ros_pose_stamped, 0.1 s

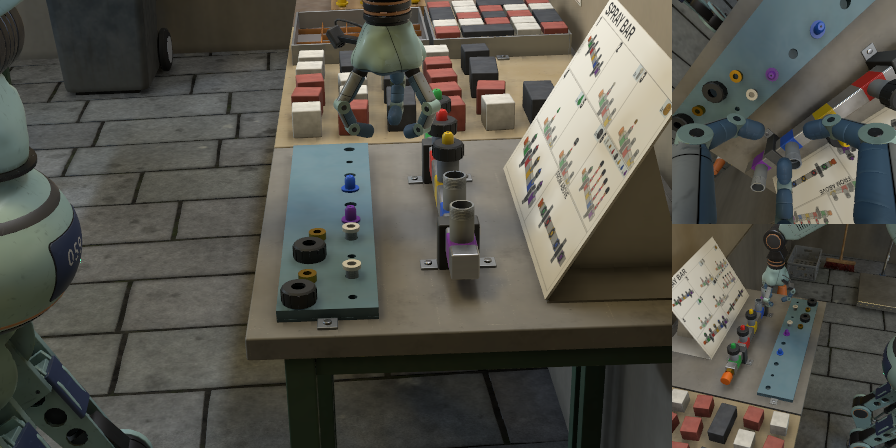R 514 -35 149, 1 1 -100, 96 29 1, 46, tips 0 -31 132, 27 15 132, -27 16 132. Base. Camera 447 -1407 647, -1 91 -41, 100 -1 -4
pose: {position: {x: 0.5137, y: -0.0345, z: 0.1487}, orientation: {x: 0.594, y: 0.804, z: 0.005, w: 0.001}}
gripper: {position: 0.0464}
thumb: {thumb_x: 0.0000, thumb_y: -0.0312, thumb_z: 0.1324}
index: {index_x: 0.0273, index_y: 0.0151, index_z: 0.1321}
middle: {middle_x: -0.0268, middle_y: 0.0160, middle_z: 0.1320}
base: {forward: 0.0000, left: 0.0000, turn_left: 0.000}

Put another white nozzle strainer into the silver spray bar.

pose: {position: {x: 0.4841, y: -0.0515, z: 0.1330}, orientation: {x: 0.458, y: 0.889, z: 0.000, w: 0.000}}
gripper: {position: 0.0465}
thumb: {thumb_x: 0.0000, thumb_y: -0.0313, thumb_z: 0.1324}
index: {index_x: 0.0274, index_y: 0.0152, index_z: 0.1320}
middle: {middle_x: -0.0262, middle_y: 0.0163, middle_z: 0.1319}
base: {forward: -0.0002, left: -0.0001, turn_left: 0.000}
